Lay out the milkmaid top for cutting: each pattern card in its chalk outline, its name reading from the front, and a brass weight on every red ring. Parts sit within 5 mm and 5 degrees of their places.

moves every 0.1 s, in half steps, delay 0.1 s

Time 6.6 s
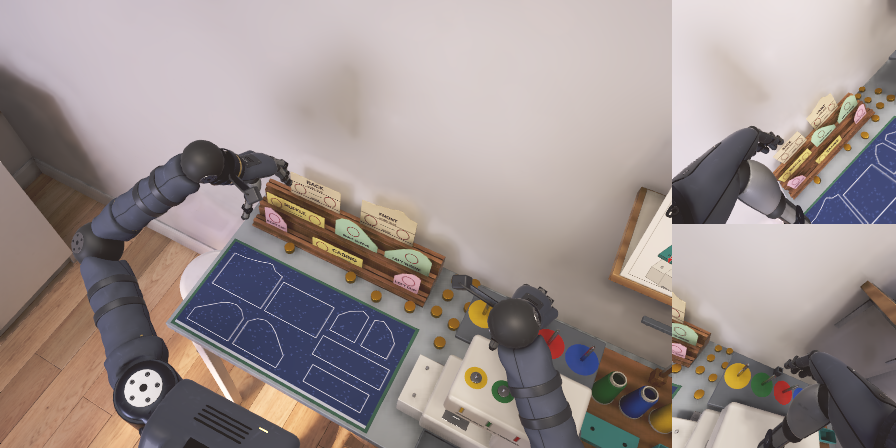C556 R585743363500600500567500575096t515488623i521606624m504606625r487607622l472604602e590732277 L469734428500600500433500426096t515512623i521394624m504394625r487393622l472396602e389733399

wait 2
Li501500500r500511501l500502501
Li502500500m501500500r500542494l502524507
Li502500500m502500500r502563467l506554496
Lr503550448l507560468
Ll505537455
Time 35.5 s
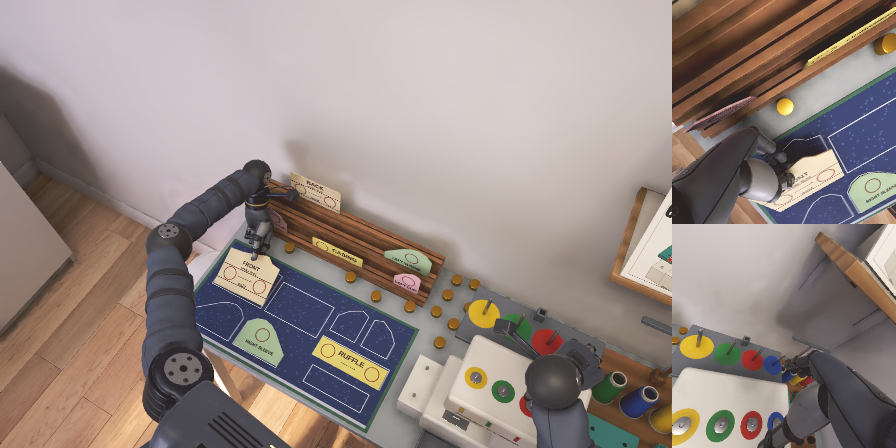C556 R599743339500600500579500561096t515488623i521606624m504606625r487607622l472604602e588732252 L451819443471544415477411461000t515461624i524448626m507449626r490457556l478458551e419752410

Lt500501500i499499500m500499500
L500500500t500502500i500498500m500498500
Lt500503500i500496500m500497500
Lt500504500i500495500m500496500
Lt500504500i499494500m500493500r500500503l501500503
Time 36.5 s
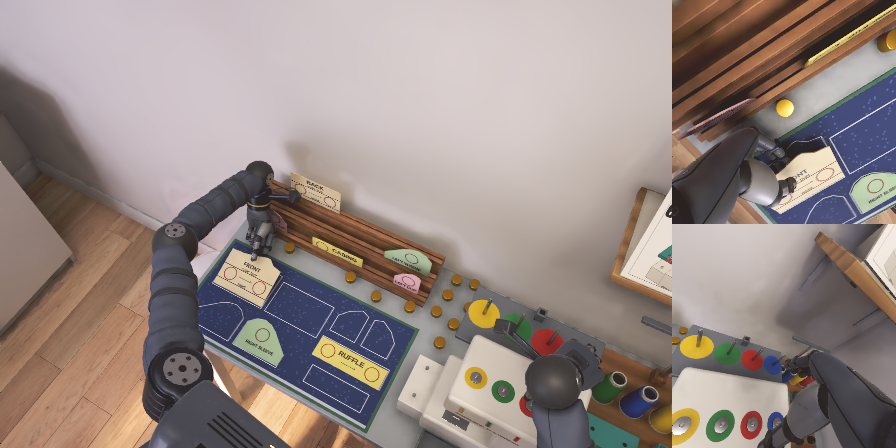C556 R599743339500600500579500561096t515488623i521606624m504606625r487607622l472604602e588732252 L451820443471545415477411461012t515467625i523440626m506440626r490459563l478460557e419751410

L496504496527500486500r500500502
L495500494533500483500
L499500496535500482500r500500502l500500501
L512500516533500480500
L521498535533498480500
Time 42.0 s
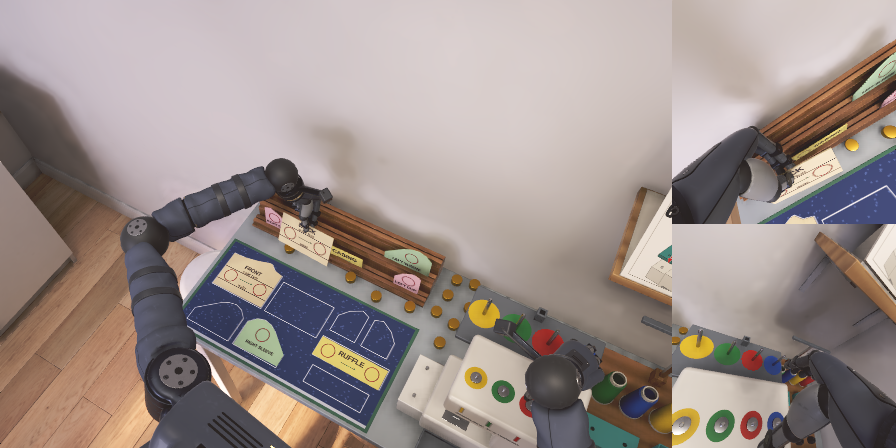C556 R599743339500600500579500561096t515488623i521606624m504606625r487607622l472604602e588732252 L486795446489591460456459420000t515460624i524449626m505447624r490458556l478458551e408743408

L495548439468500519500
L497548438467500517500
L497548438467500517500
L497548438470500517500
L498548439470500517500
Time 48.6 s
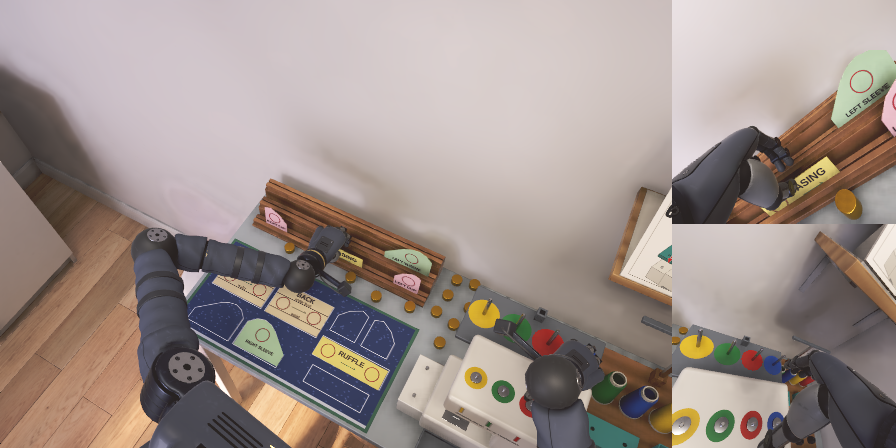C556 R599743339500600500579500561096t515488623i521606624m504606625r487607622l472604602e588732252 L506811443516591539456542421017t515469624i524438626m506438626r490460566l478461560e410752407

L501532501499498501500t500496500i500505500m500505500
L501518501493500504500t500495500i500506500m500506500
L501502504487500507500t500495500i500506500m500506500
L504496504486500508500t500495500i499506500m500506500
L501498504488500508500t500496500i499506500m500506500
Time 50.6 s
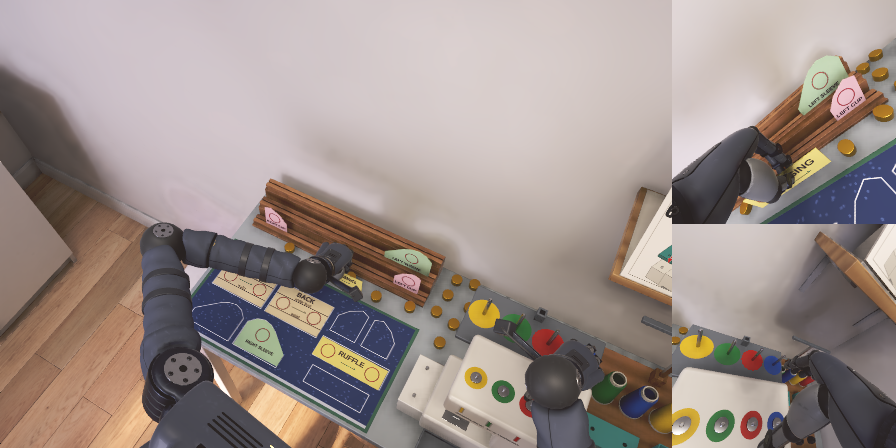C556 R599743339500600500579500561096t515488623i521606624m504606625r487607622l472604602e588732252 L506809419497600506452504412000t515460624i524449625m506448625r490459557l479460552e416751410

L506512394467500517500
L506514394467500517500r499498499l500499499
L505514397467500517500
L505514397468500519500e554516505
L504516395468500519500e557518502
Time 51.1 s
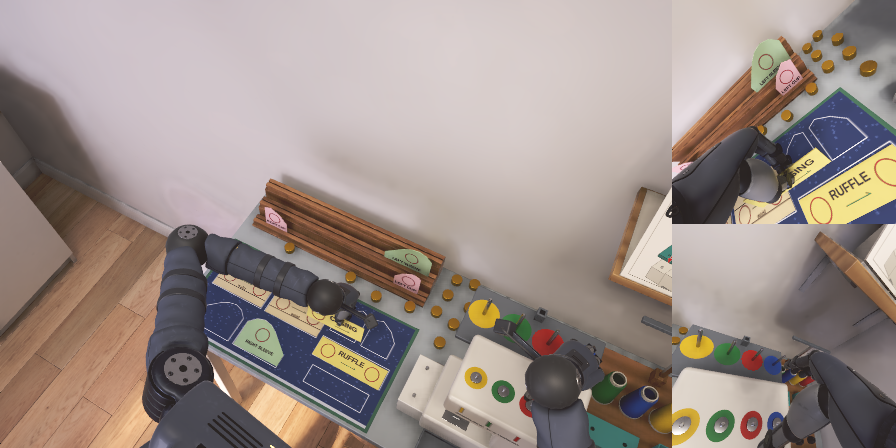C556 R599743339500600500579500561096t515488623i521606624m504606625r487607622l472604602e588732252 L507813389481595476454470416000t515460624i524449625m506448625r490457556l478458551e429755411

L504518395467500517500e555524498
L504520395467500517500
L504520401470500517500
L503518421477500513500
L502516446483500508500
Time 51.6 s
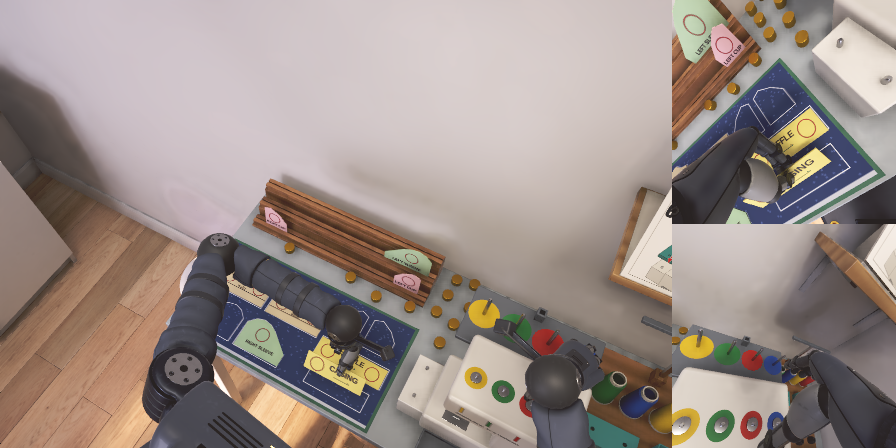C556 R599743339500600500579500561096t515488623i521606624m504606625r487607622l472604602e588732252 L507817362467582452461442428000t515460624i524449625m506448625r490457556l478458551e443763409

L500510473
hold
L500500500
hold
hold
hold
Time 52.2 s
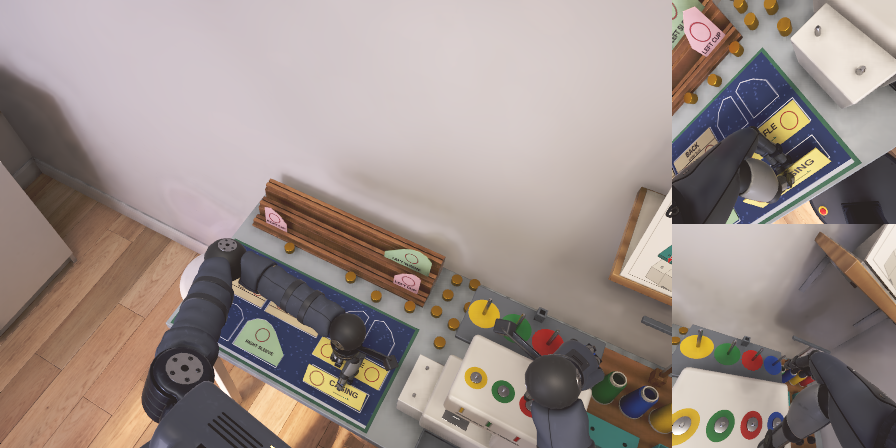C556 R599743339500600500579500561096t515488623i521606624m504606625r487607622l472604602e588732252 L507818359467579449462439430000t515460624i524449625m506448625r490457556l478458551e444765409

hold
L501500501
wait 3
L500508500499502501500
L500518503498502504500
L501520504
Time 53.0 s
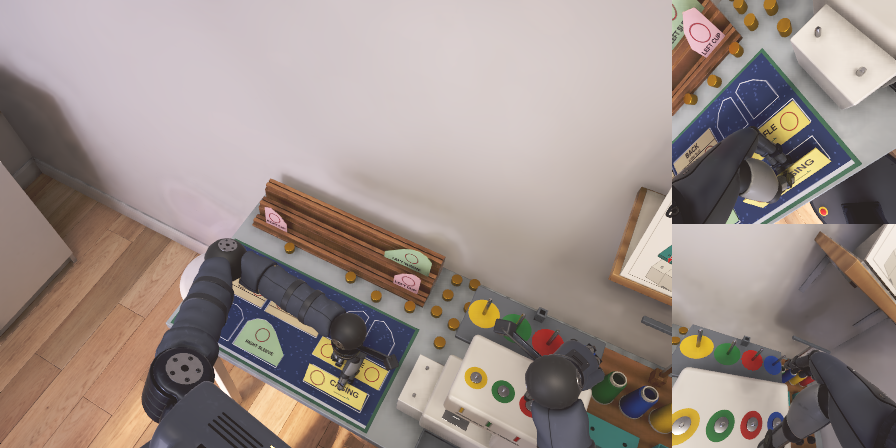C556 R599743339500600500579500561096t515488623i521606624m504606625r487607622l472604602e588732252 L507820359465579449462438431000t515460624i524449625m506448625r490457556l478458551e445765409

L503516503t501488496i498506498m499506497
Lt500496499i499502499m500502499
L500502500t500501500i500499500m500499500
Lt500502500i500498500m500498500
L500500500499500501500t500503500i500497500m500497500
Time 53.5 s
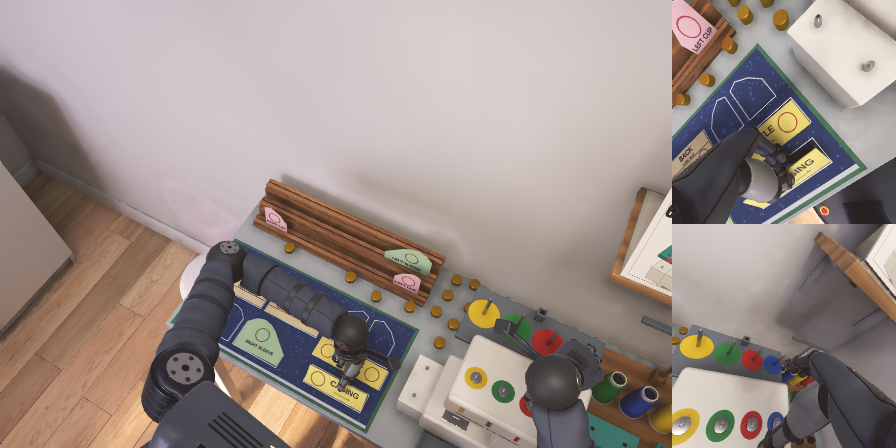C556 R599743339500600500579500561096t515488623i521606624m504606625r487607622l472604602e588732252 L508822359465578449462438431000t515462624i524447626m506447626r490457556l478458551e445766408

Lt500504500i500496500m500496500
Lt500505500i500493500m500494500r500502504l500501504
Lt500502500r500501504l500501503
Li500497500r500502507l501502506
Lr500501504l501501503
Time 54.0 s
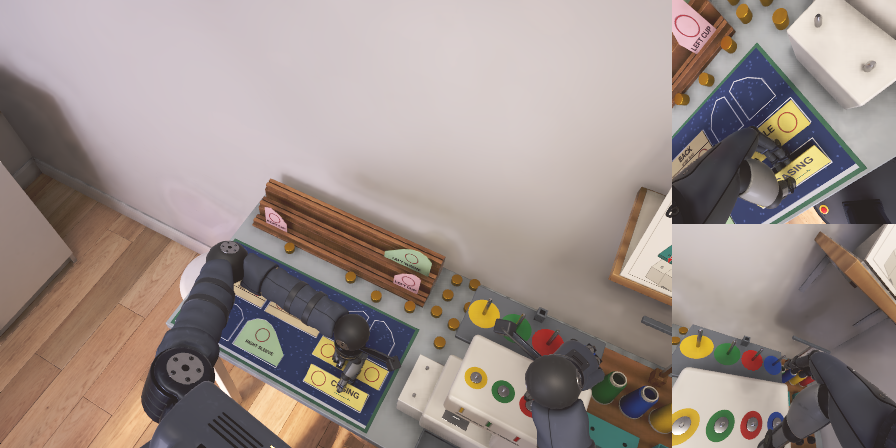C556 R599743339500600500579500561096t515488623i521606624m504606625r487607622l472604602e588732252 L508822359464578448463437432012t515467624i523440626m506440626r490458559l478460554e445766408

L500500500503500497500r500499503l500500503
L499502499514500492500r500500502l500500502
L496504496527500486500r500500502l501501502
L495502491535500482500l501500501
L497502494535500482500r500500501l501500501
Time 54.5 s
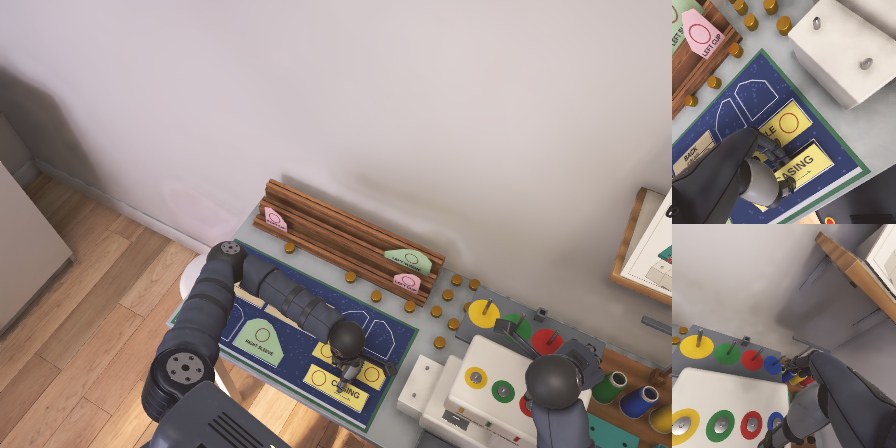C556 R599743339500600500579500561096t515488623i521606624m504606625r487607622l472604602e588732252 L507823359470587460458450424012t515467624i523440626m506440626r490459564l478461559e446767408

L509500516535500482500r500501501e513500499
L523494539532500481500e510490502
L526474546520500489500e504480507
L521458540e500472511
L512466525
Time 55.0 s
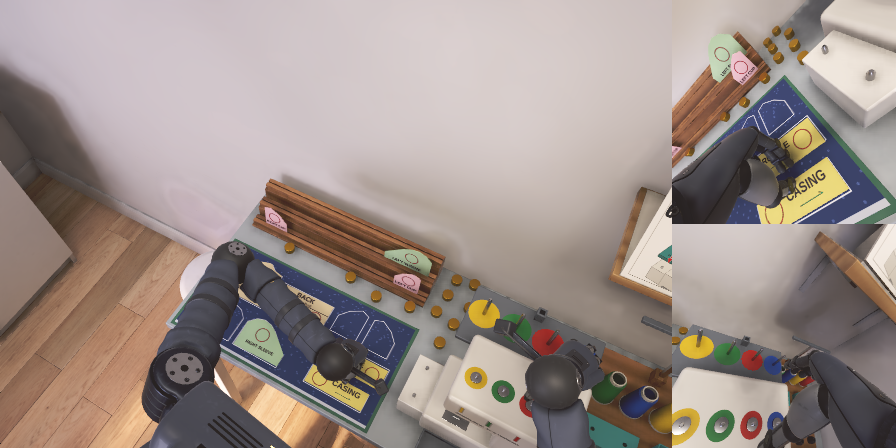C556 R599743339500600500579500561096t515488623i521606624m504606625r487607622l472604602e588732252 L512820367483597483453477415012t515467624i523440626m506440626r490460566l479461559e448764409

hold
hold
hold
hold
L512488519503502497500t500502500i500498500m500498500
L527476541506502492500
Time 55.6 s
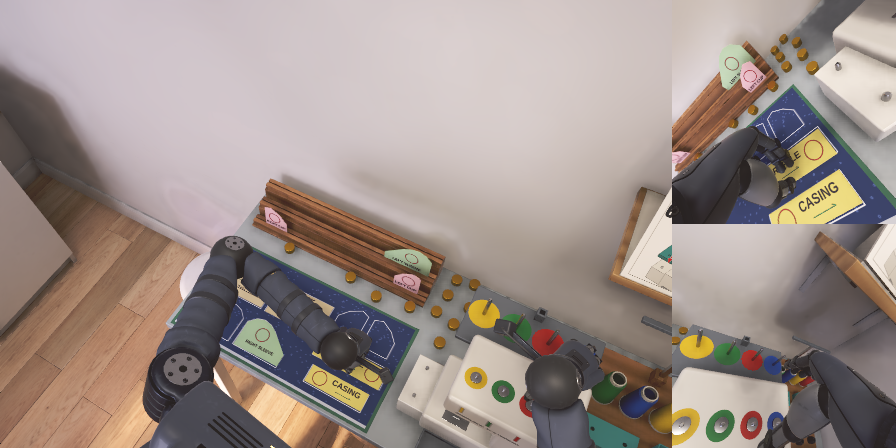C556 R599743339500600500579500561096t515488623i521606624m504606625r487607622l472604602e588732252 L513817370483597483453477415012t515467624i523440626m506440626r490460566l479461559e448762409

L537466561509500489500
L542460572510500488500
L547456577512500486500
L548456578512500486500e495470507
L548456578512500486500e495472507
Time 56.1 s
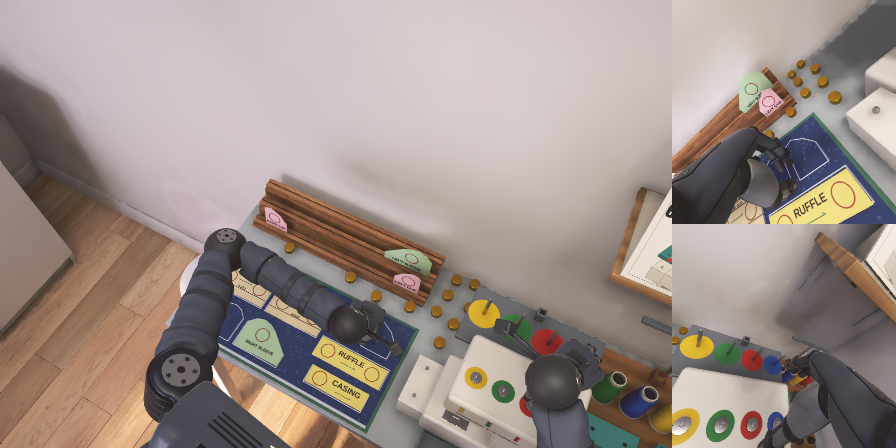C556 R599743339500600500579500561096t515488623i521606624m504606625r487607622l472604602e588732252 L524807388493599492451490414016t515468624i523438626m506438626r490460566l479461559e445755411

L546458580512500486500e498478504
L546460580515500486500e503482503
L548462578515498486500
L549462580513500485500
L549464580513500485500
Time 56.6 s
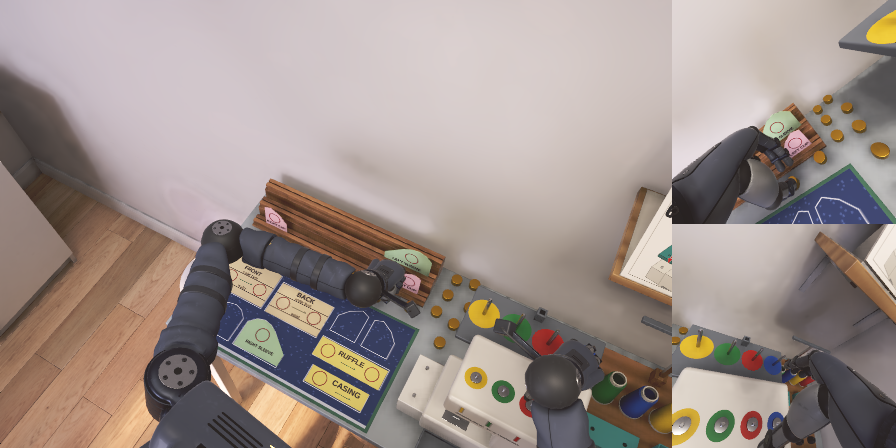C556 R599743339500600500579500561096t515488623i521606624m504606625r487607622l472604602e588732252 L538796410505600503451506413016t515468624i523438626m506438626r490460566l479461559e446751412

L548468581513500485500
L547474577512500486500e516492499
L539484562509500489500e513494499
L527492544506500492500e510498499
L513498520503500494500
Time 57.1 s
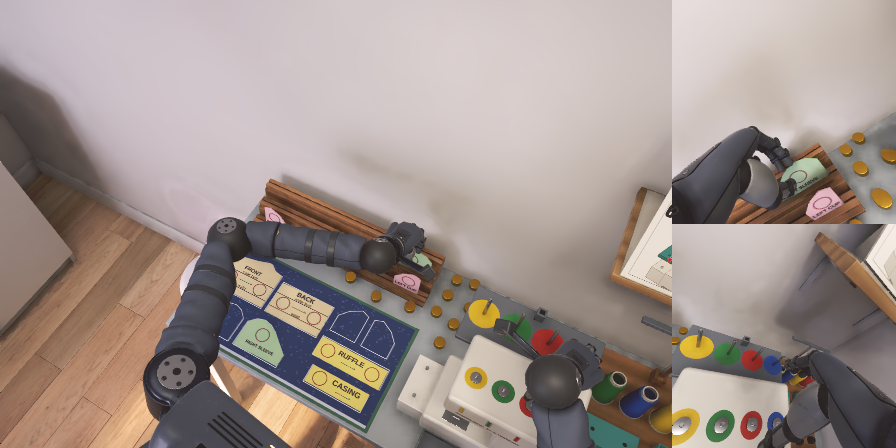C556 R599743339500600500579500561096t515488623i521606624m504606625r487607622l472604602e588732252 L550790430516598513452519414016t515468624i523438626m506438626r490460566l479461559e450750412

hold
hold
hold
hold
hold
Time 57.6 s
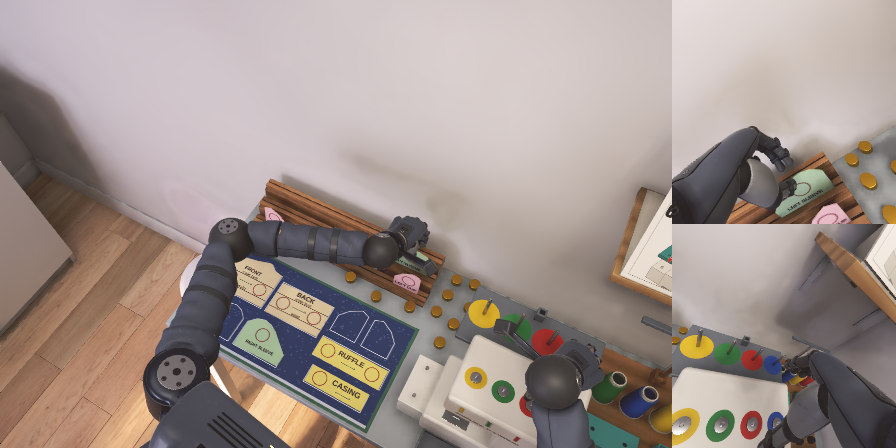C556 R599743339500600500579500561096t515488623i521606624m504606625r487607622l472604602e588732252 L551789431518597514452521415016t515468624i523438626m506438626r490460566l479461559e450750412

L500518500
L500536500
L499542499
L499534499t500496500i500505500m500505500
L499520499497500503500t500495500i500506500m500506500
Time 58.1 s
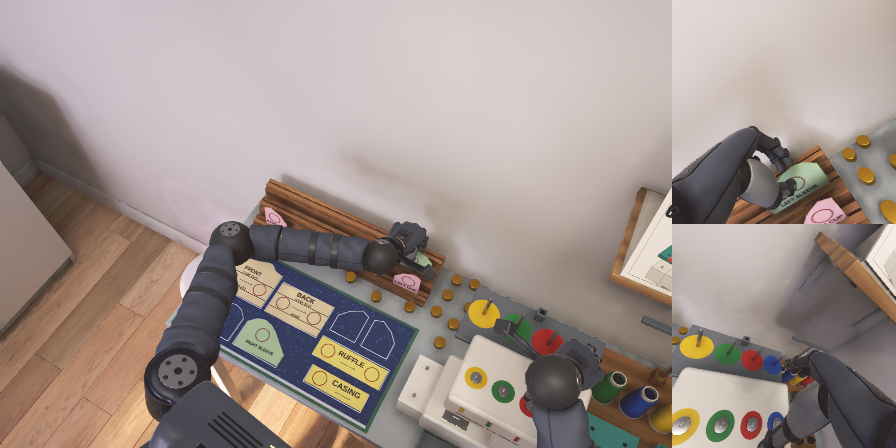C556 R599743339500600500579500561096t515488623i521606624m504606625r487607622l472604602e588732252 L551797431518597514453521414014t515468624i523439626m506439626r490460566l479461559e449753411

L499506499493500504500i500506499m500506499
L500500497491500505500t500496500i500506499m500506499
L499500499493498504500t500496500i500505500m500505500
Lt500496500i500504500m500504500
Lt501500500i500501500m500500499
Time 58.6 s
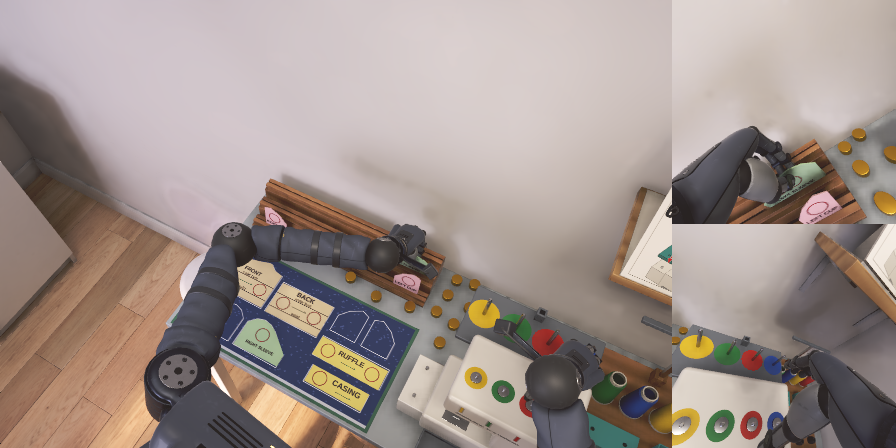C556 R599743339500600500579500561096t515488623i521606624m504606625r487607622l472604602e588732252 L551798431514599508453514413000t515462625i524447626m506447626r490460566l479461559e451753411

Lt501493498i499502499m500502498l500500499
Lt501487495i499505498m499505497r500500497l500500497
Lt502483494i498507497m499507497
Lt502485494r500500497l501499497
L500496500i498508496m500508496r500500497l501499498
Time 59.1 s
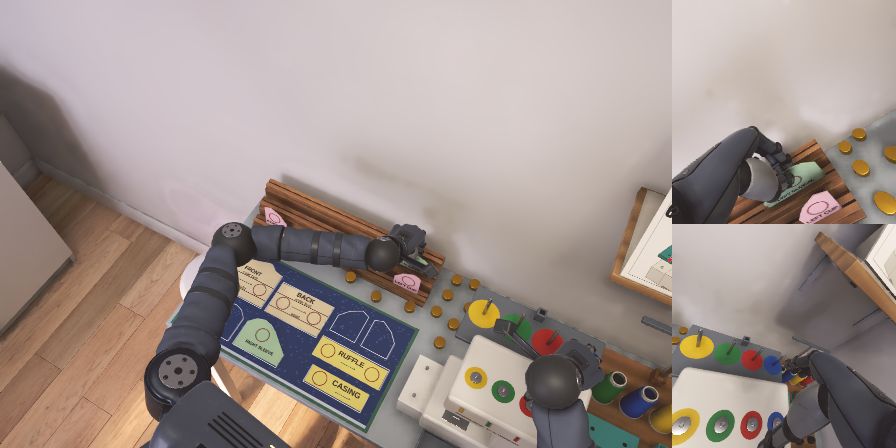C556 R599743339500600500579500561096t515488623i521606624m504606625r487607622l472604602e588732252 L551798431514599508453514413000t515460624i523448625m506448625r490460563l479461556e451753411

L499476499i498508497l501499498
L494454497t501485494r500500497l500500498
L479436498494500500500l500500498e483468508
L459432497489500500500r500499497l500500498e463466510
L432442492483502502500e440470509
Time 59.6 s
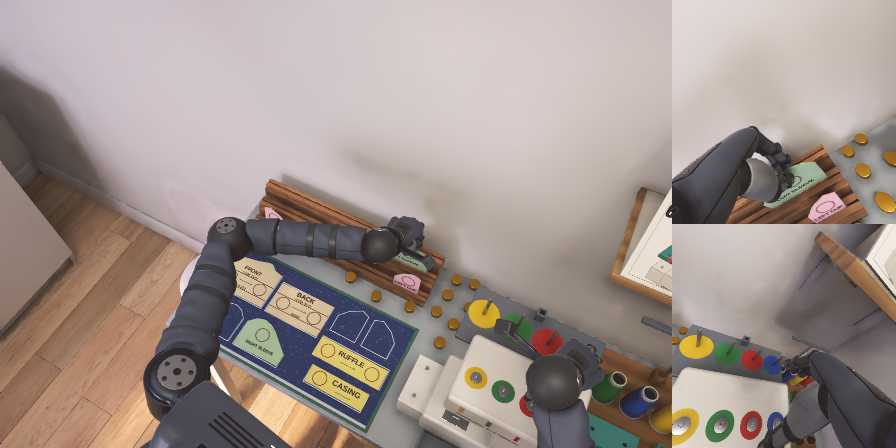C556 R599743339500600500579500561096t515488623i521606624m504606625r487607622l472604602e588732252 L546786430515599505453511413000t515460624i523448625m507448625r490460559l479460553e446747413

L413462485477502508500r500499498l500499498e429476506
L403484481475502512500e425484501
L400504478475502515500e424488497
L399518476475502517500r500498499
L402522476475500517500
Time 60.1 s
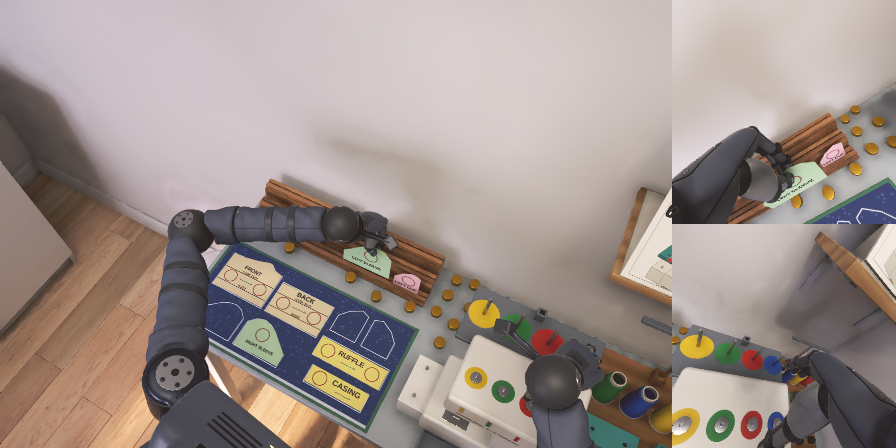C556 R599743339500600500579500561096t515488623i521606624m504606625r487607622l472604602e588732252 L521783424504599484452488413000t515460624i523448625m507448625r490458556l478459551e426743413

L402526476475500517500
L402530479477502516500
L402532482477502516500
L403532483475500515500
L403534483475500515500
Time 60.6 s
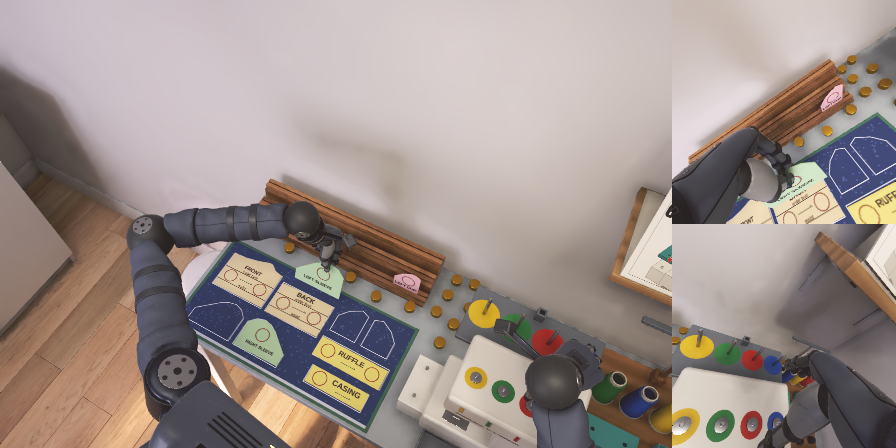C556 R599743339500600500579500561096t515488623i521606624m504606625r487607622l472604602e588732252 L494790418491592463455463419000t515460624i523448625m507448625r490457556l478459551e406741408

L403536486475500515500
L403538486475502515500
L404538488475500515500
L406540489475500515500
L404542491475500515500
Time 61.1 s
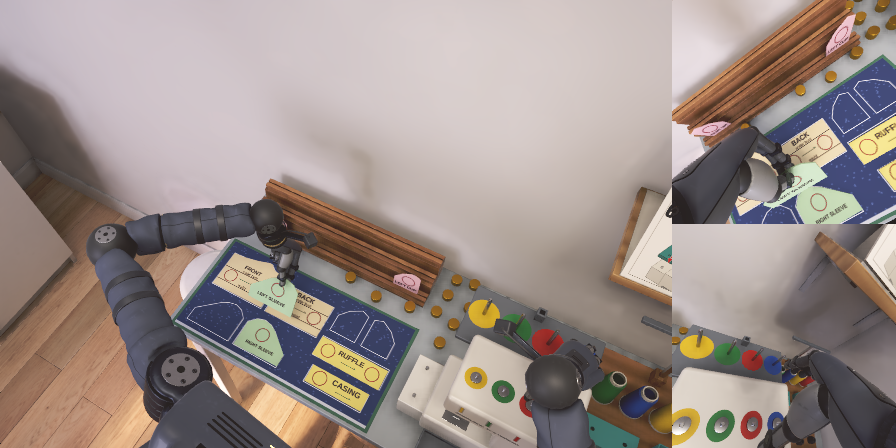C556 R599743339500600500579500561096t515488623i521606624m504606625r487607622l472604602e588732252 L467800413479580443461440430000t515460624i523448625m507448625r490457556l478459551e391737399

L405546492475500515500
L405548492477500513500
L407548493477500513500
L412546494478500512500e483496488
L431538493483502511500e489500491
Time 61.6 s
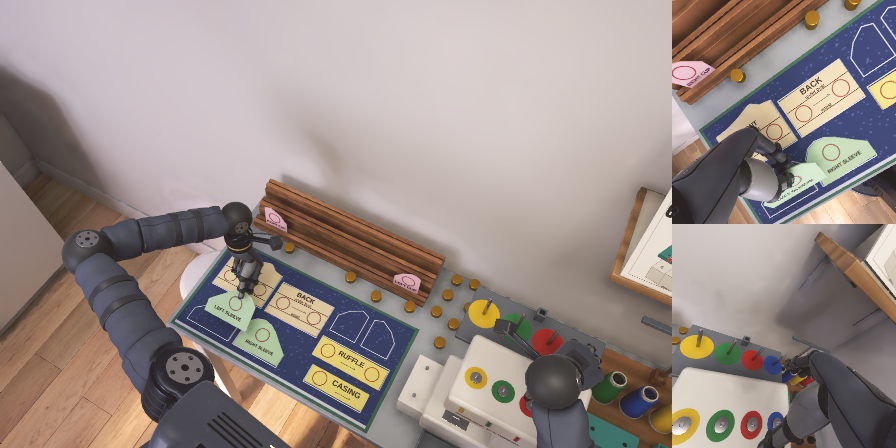C556 R599743339500600500579500561096t515488623i521606624m504606625r487607622l472604602e588732252 L442812411471562427469422446000t515460624i523448625m507448625r490457556l478459551e384734394

L452526495490502507500e497500497
L476514498496500504500e499498499
Le501502501
L500500500
hold
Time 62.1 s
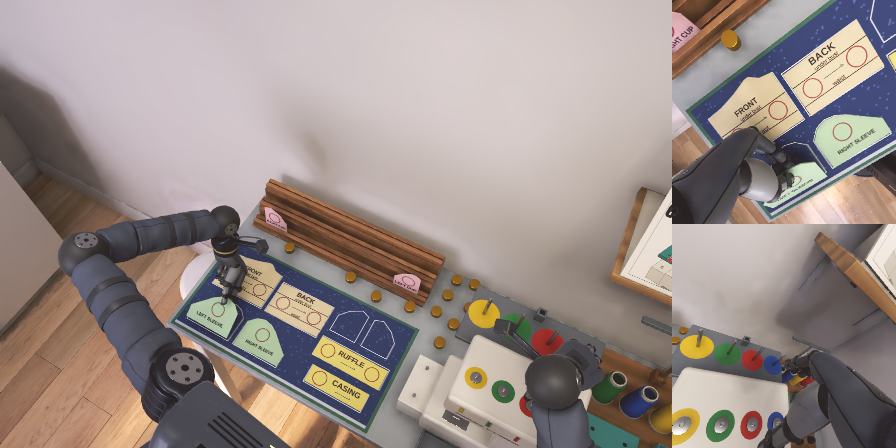C556 R599743339500600500579500561096t515488623i521606624m504606625r487607622l472604602e588732252 L435816410468557424472418450000t515460624i523448625m507448625r490457556l478459551e383734393

L501500501499500501500
L501510501496500504500
L503520503491500505500
L504522504488500505500
L503518503490498504500t500489496i499505498m499506498
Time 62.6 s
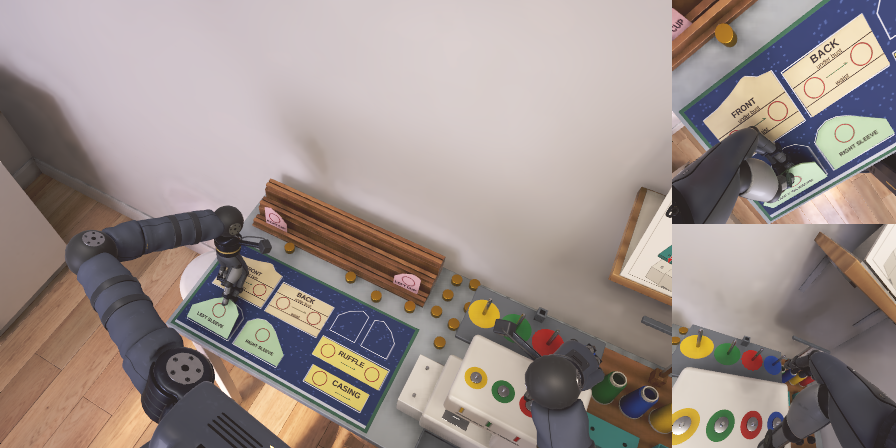C556 R599743339500600500579500561096t515488623i521606624m504606625r487607622l472604602e588732252 L436819411467552421475414455000t515460624i523448625m507448625r490457556l478459551e387736396

Lt500496499i500502499m500502499
L500502500t500501500i500499500m500499500
Lt500502500i500498500m500498500
Lt500503500i500497500m500497500
Lt500504500i500496500m500496500
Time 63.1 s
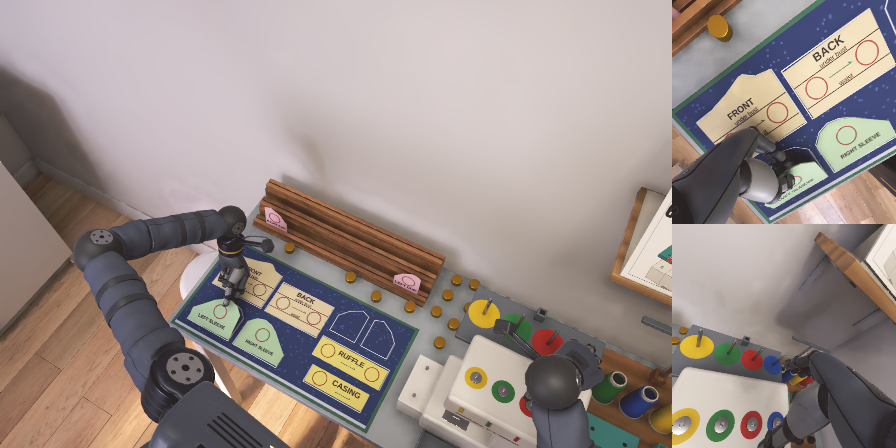C556 R599743339500600500579500561096t515488623i521606624m504606625r487607622l472604602e588732252 L436820411467550420476413456002t515463624i523446625m507446625r490457556l478459551e388737397

Li500494500m500494500r500500503l500500503
Lr500501504l500501503
Lr500502507l501502506
Lr500501504
L500500500503500500500t500501500i501500500r499499503l500500503
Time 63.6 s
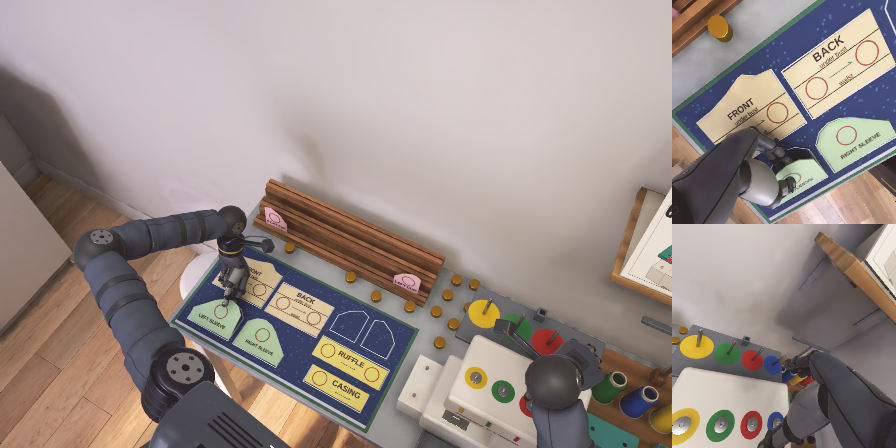C556 R599743339500600500579500561096t515488623i521606624m504606625r487607622l472604602e588732252 L436820411467550420476413456011t515466624i523440625m507440625r490459563l479461557e388737397

L499502499513500493500r500500502l500500502
L496502496527500486500r500500502l500500502
L495502494535500482500
L499502496535500482500r500501501
L509502516533500480500
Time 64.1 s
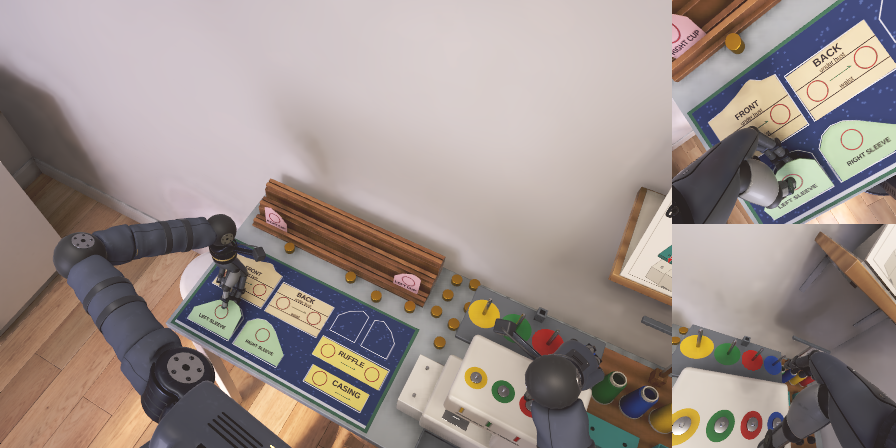C556 R599743338500600500579500561096t515488623i521606624m504606625r487607622l472604602e588732252 L436821411474570434466429438012t515467624i524440625m507440625r490459565l478461559e380731390

L521496538532500481500r500501501
L525476545520500489500
L523458539
L513466523
hold
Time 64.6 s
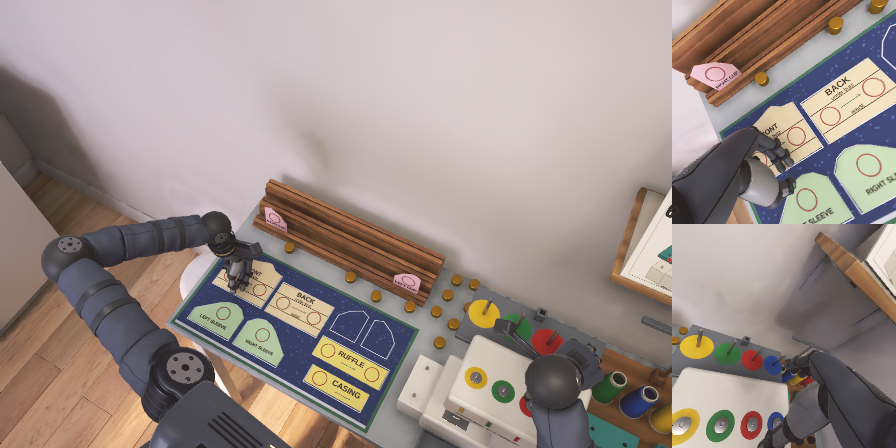C556 R599743339500600500579500561096t515488623i521606624m504606625r487607622l472604602e588732252 L441816420480582446461443428012t515467624i524440625m507440625r490460566l478461559e379730389

hold
L500500500
L501498504501500499500t500502500i500498500m500498500
L506492519509500495500
L513482537516500491500e496504496
L520472555525500488500e496504496
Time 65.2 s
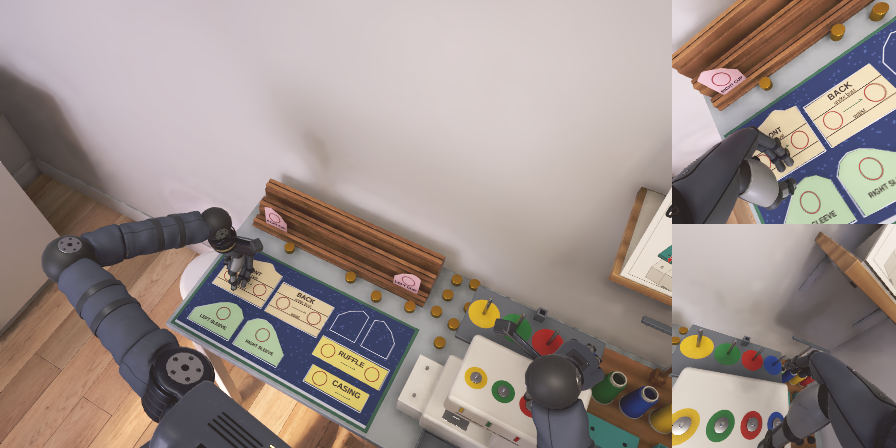C556 R599743339500600500579500561096t515488623i521606624m504606625r487607622l472604602e588732252 L442815423483584449459447426015t515468624i524438625m507438625r490460566l478461559e378730388

L523468566529500484500e496502496
L524468570532500481500e497500497
L525468572533500483500e500502500
L525470572533500483500e497506500
L525472572533500483500
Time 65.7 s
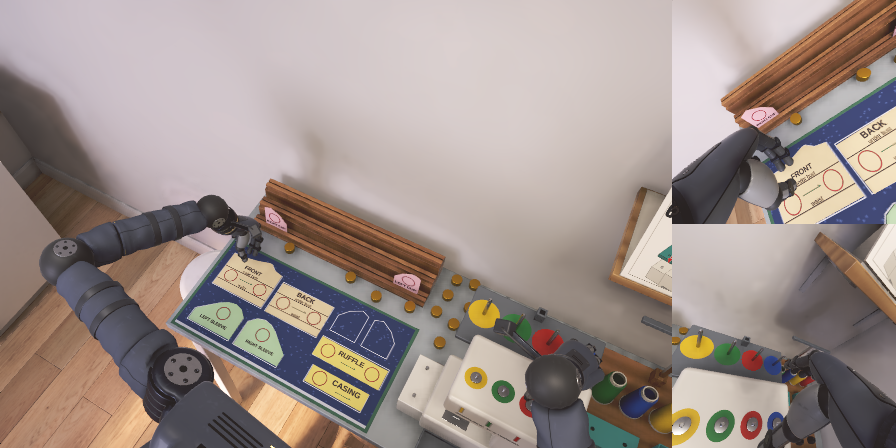C556 R599743339500600500579500561096t515488623i521606624m504606625r487607622l472604602e588732252 L449807442496596474453475415016t515469624i524438625m507438625r490460566l478461559e378731388

L525474572533500483500
L526478569533502483500
L526482569532500481500
L524488567530500483500
L520496555523500487500
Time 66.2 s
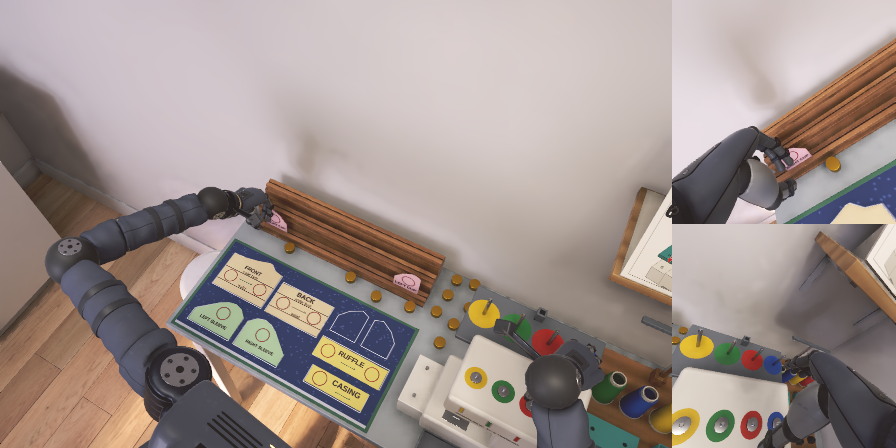C556 R599743339500600500579500561096t515488623i521606624m504606625r487607622l472604602e588732252 L457801463512599503452509413016t515469624i524438625m507438625r490460566l478461559e380732391

L514502539516500491500
L506502521510500496500
L503500506504500499500
L499498499
hold
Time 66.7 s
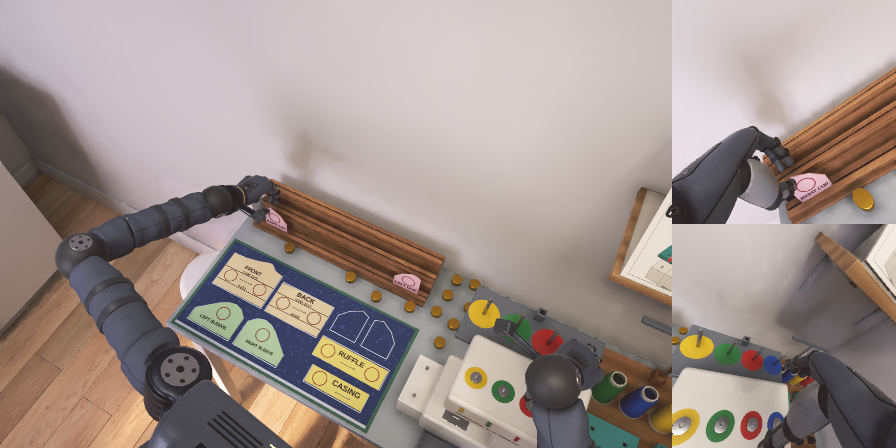C556 R599743339500600500579500561096t515488623i521606624m504606625r487607622l472604602e588732252 L460801470517598514452521415016t515469624i524438625m507438625r490460566l478461559e382733392

L499502499
L500518500
L499532499
L499536499501498499500
L499532499500498500500t500496500i500504500m500504500
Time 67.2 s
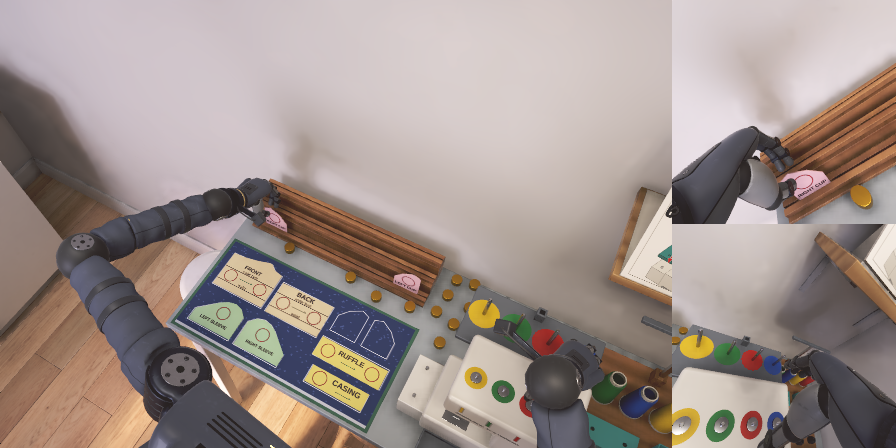C556 R599743339500600500579500561096t515488623i521606624m504606625r487607622l472604602e588732252 L459805470518597514452521415016t515469624i524438625m507438625r490460566l478461559e383734393

L499518499496500501500t500495500i500505500
L499506499493500504500i500505500m500505500
L500500500493500504500t500496500i500505500m500505500
L501500499493500504500t500496500i500505500m500505500
Lt500496500i500506500m500505500
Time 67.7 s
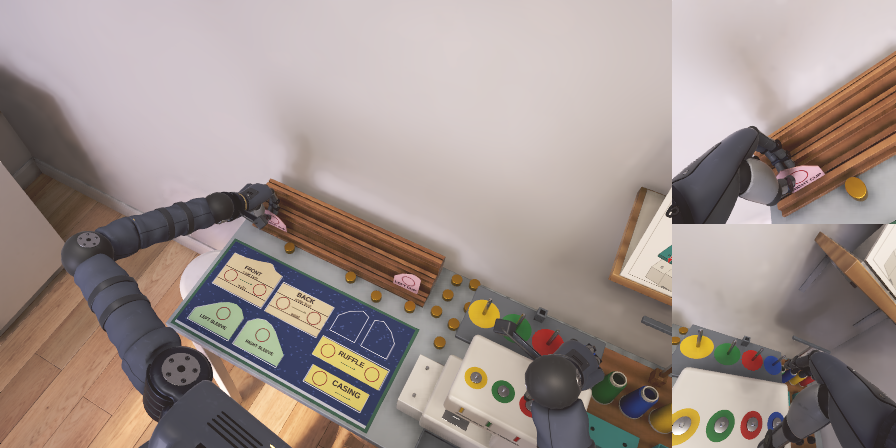C556 R599743339500600500579500561096t515488623i521606624m504606625r487607622l472604602e588732252 L459809470516598510452517414005t515464624i524444626m507444625r490460566l478461559e384735394

Lt500496500m500504500
Lt501497499i499502499m499501499
Lt501491497i498504498m499503498r500500498l500500498
Lt502484493i497507496m499506496r500500497l501500497
Lt502484493m499507496r500500497
